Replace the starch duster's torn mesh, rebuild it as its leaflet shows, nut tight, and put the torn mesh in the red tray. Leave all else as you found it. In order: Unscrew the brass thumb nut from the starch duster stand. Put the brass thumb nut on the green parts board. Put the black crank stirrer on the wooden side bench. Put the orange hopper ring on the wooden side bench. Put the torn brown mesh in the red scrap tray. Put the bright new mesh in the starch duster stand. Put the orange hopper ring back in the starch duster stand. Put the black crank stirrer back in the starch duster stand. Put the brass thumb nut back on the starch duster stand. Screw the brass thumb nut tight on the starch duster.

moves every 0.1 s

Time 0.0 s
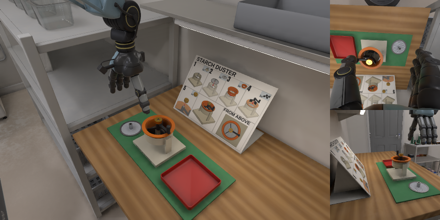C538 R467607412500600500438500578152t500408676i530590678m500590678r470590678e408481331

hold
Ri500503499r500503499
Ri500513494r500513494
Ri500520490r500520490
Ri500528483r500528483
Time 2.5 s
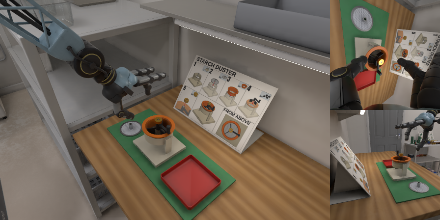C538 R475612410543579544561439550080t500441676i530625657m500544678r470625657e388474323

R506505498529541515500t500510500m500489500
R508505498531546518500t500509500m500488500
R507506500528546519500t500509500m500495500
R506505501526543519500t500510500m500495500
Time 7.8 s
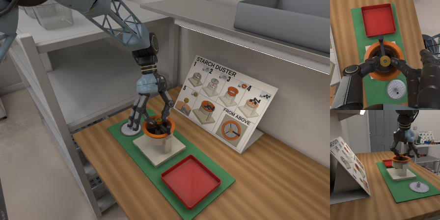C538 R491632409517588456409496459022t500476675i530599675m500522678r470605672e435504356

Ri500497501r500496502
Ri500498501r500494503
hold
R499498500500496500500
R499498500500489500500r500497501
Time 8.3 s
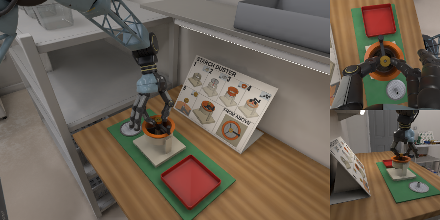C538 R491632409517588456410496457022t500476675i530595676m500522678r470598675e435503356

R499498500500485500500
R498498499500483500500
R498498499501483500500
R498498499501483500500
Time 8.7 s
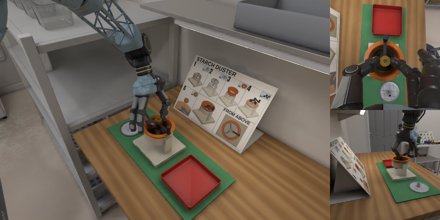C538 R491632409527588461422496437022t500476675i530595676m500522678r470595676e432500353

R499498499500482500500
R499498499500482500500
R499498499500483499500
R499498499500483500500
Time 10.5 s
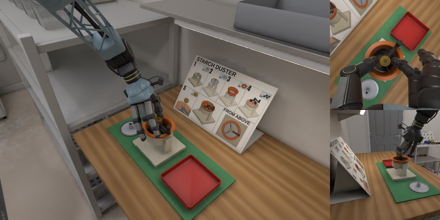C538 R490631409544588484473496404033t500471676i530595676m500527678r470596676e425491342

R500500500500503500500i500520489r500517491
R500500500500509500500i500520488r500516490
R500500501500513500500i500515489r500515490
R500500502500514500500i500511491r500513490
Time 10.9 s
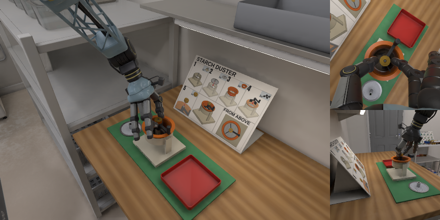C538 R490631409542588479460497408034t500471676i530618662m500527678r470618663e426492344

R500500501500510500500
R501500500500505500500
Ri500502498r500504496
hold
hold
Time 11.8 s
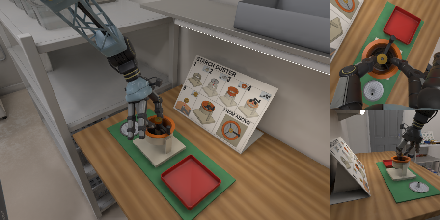C538 R488631407541588476454497411038t500466677i530624657m500527678r470621660e426493345

R485500494
R490501506t500507499
R498501519t500509499
R510501524t500506499
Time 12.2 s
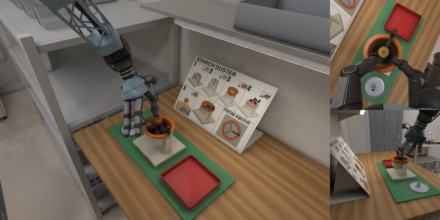C538 R485631412540588476454497411034t500470676i530624657m500527678r470621660e425493347

R518500519t500501500
R516499504
R510500491t500499500
R513500487m500495499
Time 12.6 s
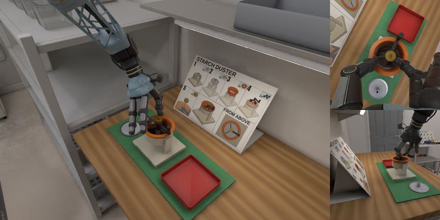C538 R490631413540588475453496412039t500471676i530624657m500533679r470621660e428495349

R518500490m500493499
R518500498m500491499
R516500501m500489498
R509500491m500488498
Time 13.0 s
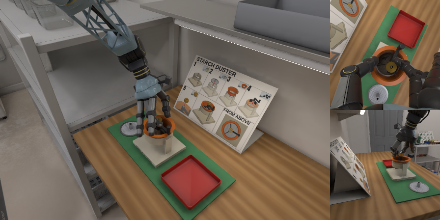C538 R497631411540588475454496411038t500471676i530624657m500532679r470621660e430496347

R501500479m500487497
R490499475m500494498
R482499481m500502500
R484499496m500505501
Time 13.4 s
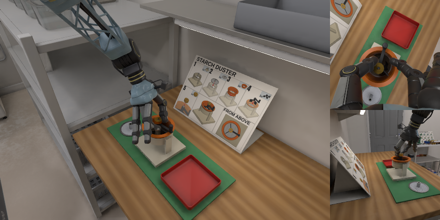C538 R493631402541588476454497411035t500466677i530624657m500524677r470621660e426492343

R490500508
R487501512
R483500510t500507498
R482500502t500509498
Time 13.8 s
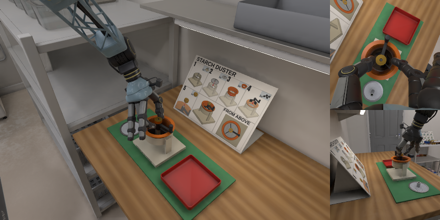C538 R488631407541588476454497411040t500464677i530624657m500527678r470621660e425492345

R483500498t500510497
R489500507t500512497
R498500519t500513497
R511501524
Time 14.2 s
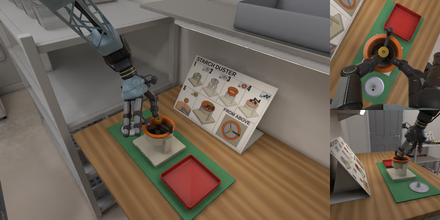C538 R485631412540588476454497411030t500474675i530624657m500527678r470621660e425493347

R518501519t500499500
R516500504t500496501
R510499492t500495501
R513500487t500497501
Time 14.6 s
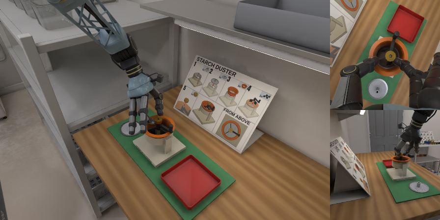C538 R490631413540588475453496412038t500472675i530624657m500533679r470621660e428495349

R517500490t500498501m500493499
R518500498m500491499
R516500502m500490498
R510500492m500488498
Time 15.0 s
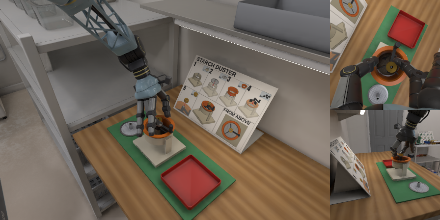C538 R497631411540588475454496411039t500470676i530624657m500532679r470621660e430496347

R501500479m500488498
R489498475
R481499481m500502500
R484500496m500504501
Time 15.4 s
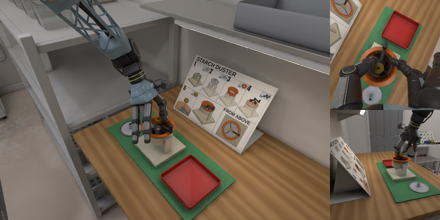C538 R493631402541588476454497411035t500466677i530624657m500524678r470621660e426492343

R490501508m500505501
R487501512t500506498
R483500510t500507498
R482501502t500509498
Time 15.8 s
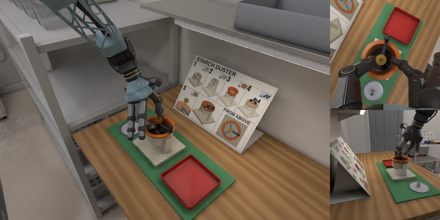C538 R488631407541588476454497411040t500464677i530624657m500527678r470621660e425492345

R484501497t500511498
R490500507t500512498
R498500519t500513497
R511501524
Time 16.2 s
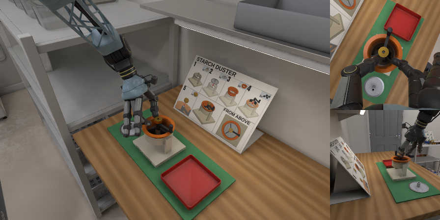C538 R485631412540588476454497411030t500474675i530624657m500528678r470621660e424493347

R518501519t500499500
R516500504t500495501
R510499492
R513500487m500494499
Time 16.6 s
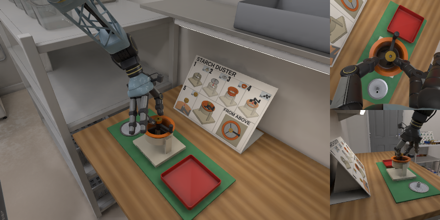C538 R490631413540588475454496412039t500472675i530624657m500534679r470621660e428495349

R517500490m500492499
R518500498m500491498
R515500502m500490498
R509500492m500488497
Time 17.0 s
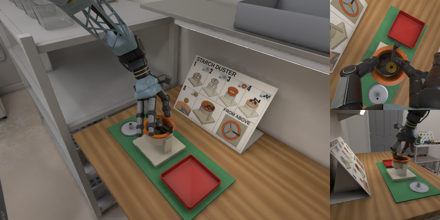C538 R497631411540588475454496411038t500471675i530624657m500532679r470621660e430496347

R501500480m500488497
R490499475
R482499480m500502501
R484499496m500505501
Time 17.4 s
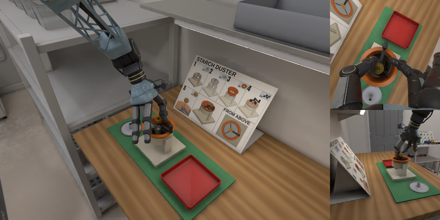C538 R493631402541588476454497411035t500466677i530624657m500524677r470622660e426492343

R489500508
R487501513t500506499m500503501
R483500510t500507499
R482500502t500509498
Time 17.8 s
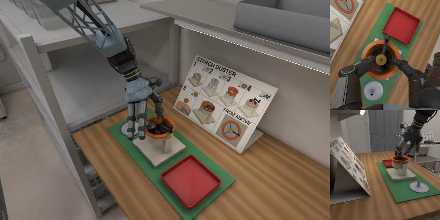C538 R488631407541588476454497411041t500464677i530624657m500528678r470622660e425492345

R484500497t500510498
R489500507t500512498
R496500518t500513497
R501501517
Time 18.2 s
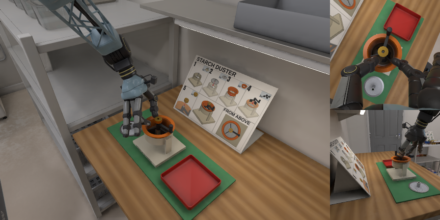C538 R484631411540588476454497411030t500474675i530624657m500528678r470622660e424492347

Rt500499500
Rt500496501
Rt500495501
hold
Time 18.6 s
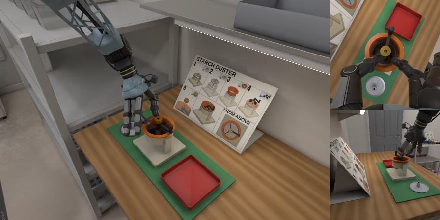C538 R484631412540588476454497411033t500472675i530624657m500528678r470622660e425493348

hold
R510500507
R519500513
R517500505
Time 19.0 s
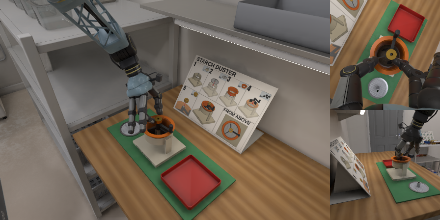C538 R489631415540588475454496411039t500471675i530624657m500533679r470622660e428495349

R510500492
R513500487m500493499
R517501490m500492499
R517500498m500490498
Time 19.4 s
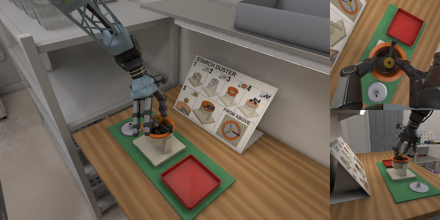C538 R494631410540588475454496412040t500471675i530624657m500534679r470622660e429495347

R515500502m500489498
R510500492m500488497
R502500480m500488497
R489498475
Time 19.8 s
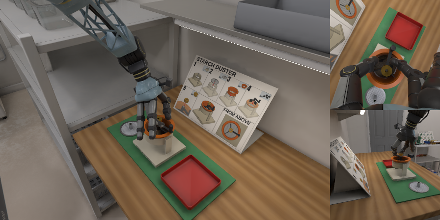C538 R496631405540588476454497411029t500471675i530624657m500523677r470622660e429495345

R481499481m500502501
R484500496m500505501
R490501508
R487501512t500506499m500503501
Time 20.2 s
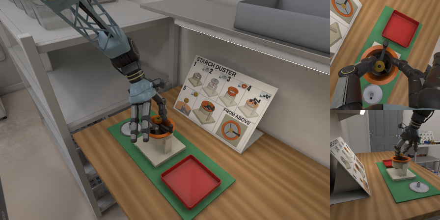C538 R491631404541588476453497412038t500465677i530624657m500526677r470622660e426492343

R483500510t500507499
R482500502t500509498
R484501497t500510498
R490501507t500511498
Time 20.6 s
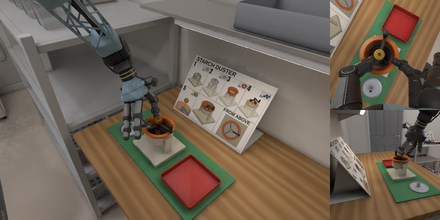C538 R484631407541588476455497411038t500467677i530624657m500528678r470622660e423491345

R499500519t500511498
R511500524t500506499
R519500519t500499500
R516500504t500496501
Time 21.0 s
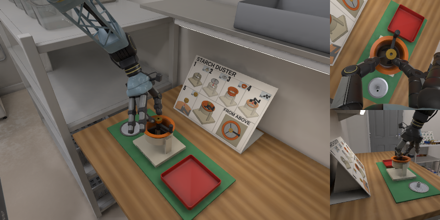C538 R489631415540588475454496411035t500474675i530624657m500532679r470622660e427495349

R510500492
R512500488m500493499
R515501491t500498500m500492498
R516501499m500490498
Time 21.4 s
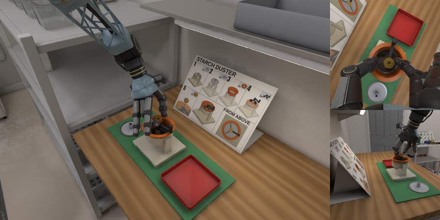C538 R494631410540588475454496411039t500471676i530624657m500533679r470622660e429495347

R515500502m500489498
R509500492m500489498
R500500480m500489498
R489499475m500495499
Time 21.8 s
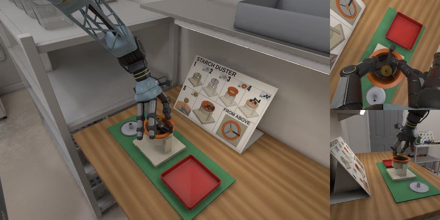C538 R496631405540588476454497411030t500470676i530624657m500523677r470622660e429495345

R481499481m500502500
R484499496m500505501
R490500508
R488501512t500506499
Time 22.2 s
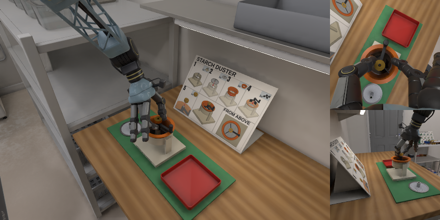C538 R491630405541588476454497411039t500464677i530624657m500527678r470622660e426492343

R485500508t500508498
R483500501t500509498
R485500498t500510498
R490500507t500511498
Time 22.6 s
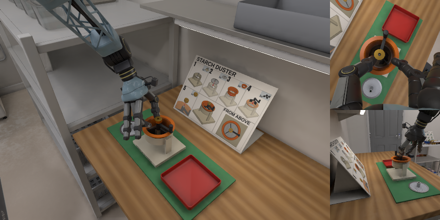C538 R484630407541588476455497411037t500467676i530624657m500527678r470622660e423491345

R499500519t500511498
R511501524t500506499
R519501519t500498500
R516500504t500496501
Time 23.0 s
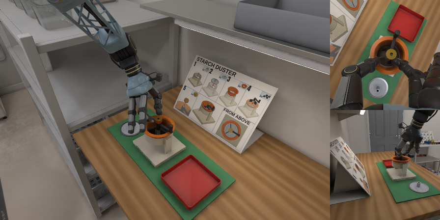C538 R489631415540588475454496411035t500474675i530624657m500532679r470622660e427495349

R510499492
R512500488m500493499
R515501491t500498500m500491498
R516500498m500490498
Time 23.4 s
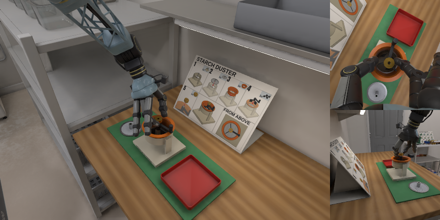C538 R494630410540588475454496411039t500471676i530624657m500533679r470622660e429495347

R514500502m500489498
R509500492m500488498
R501500480
R489498475m500495499
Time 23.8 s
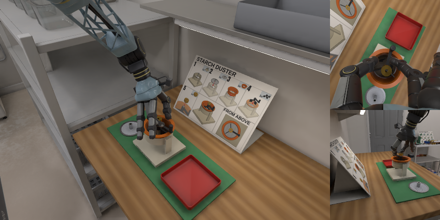C538 R496630405540588476454497411029t500470676i530624657m500523677r470622660e429495345

R481499481m500503500
R484500496m500505501
R491500509
R494500515t500506499
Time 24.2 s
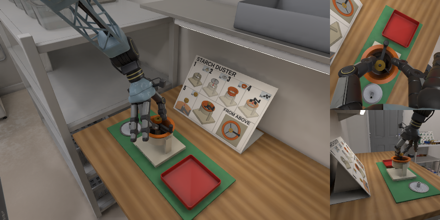C538 R491630405541588476454497411038t500465677i530624657m500527678r470622660e426492343

R496498516t500507499
R498498510t500507499
R500500504t500502500
hold
Rt500499500
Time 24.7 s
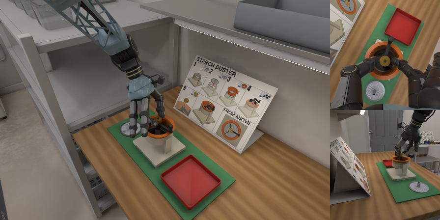C538 R490630409540588476454497411033t500471676i530624657m500527678r470622660e426493346

Rt500499500
hold
hold
R501500500
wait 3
Rt500504500m500496500r500503497
Rt500505500m500495500
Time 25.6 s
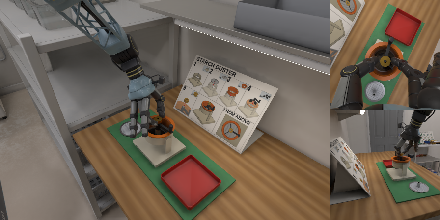C538 R491630409540588476454497411030t500472676i530624657m500525678r470621660e427493346

Rt500505500
Rt500502499i500499501m500496498r500503497
Rt500504498i500495505m500492497r500500499
Rt500507498i500493506m500488496r500496504
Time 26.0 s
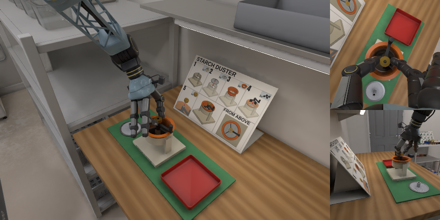C538 R491630409540588476454497411026t500474676i530622659m500523678r470618663e427493346

Rt500507498i500493506r500493505
Rt500507498i500492506r500493505
Ri500492506r500492505
Ri500492506r500492505
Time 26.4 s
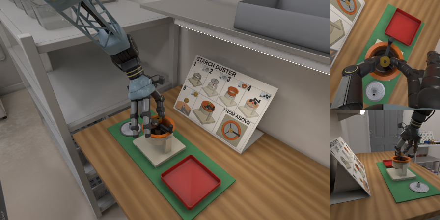C538 R491630409540588476454497411025t500475675i530613667m500523678r470609669e427493346

Ri500492505r500492505
R500493500i500492505r500492505
R500480500
R505473496500498500500i500494503r500496502
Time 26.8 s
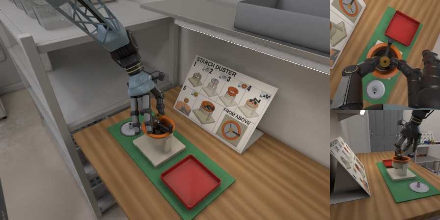C538 R491624409541588476455497411025t500475675i530604672m500523678r470601674e425492344

R514476490500496500500
R526488483500494500500i500496502
R536500477500493500500i500495502r500498501
R541508474500492500500
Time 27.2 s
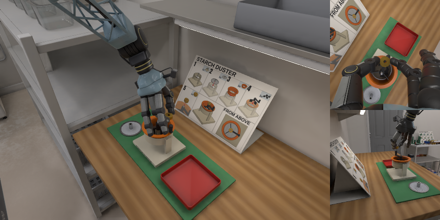C538 R503621401542588480463497407025t500475675i530598675m500523678r470599675e424489337

R542513473500491500500
R541517473500491500500i500498501r500498500
R540520474500492500500
R540521475501492499500r500498500
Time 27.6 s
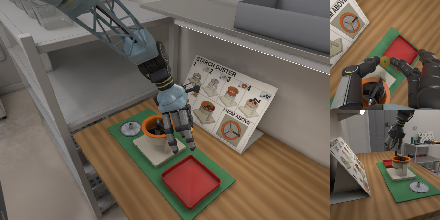C538 R521628390544588485475496403025t500475675i530595676m500523678r470596675e433493332

R539523475501491499500
R539524475500491499500
R538526476500492499500
R537528477501492500500
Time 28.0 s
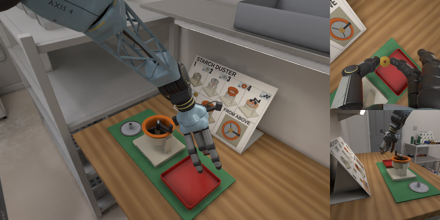C538 R537639379546588490487496401025t500475675i530595676m500523678r470595676e443499326

R536529477501492500500
R535532477501492499500
R532534480500492499500
R526536483500492499500
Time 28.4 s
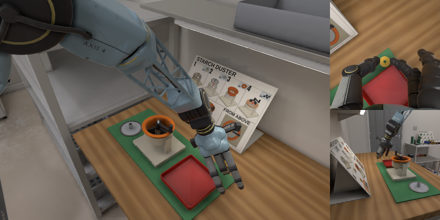C538 R552653370546588496499496400025t500475675i530595676m500523678r470595676e455509321

R520536487501494499500
R511530493501496500500
R504520498
R500511500500499499500t500504499m500494499
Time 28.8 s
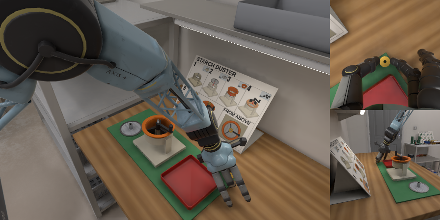C538 R556664367547589499504497400025t500475675i530595676m500523678r470595676e462517320

Rt500499500m500499500
Rm500500499
Rm500500499
Rt500498500m500500499
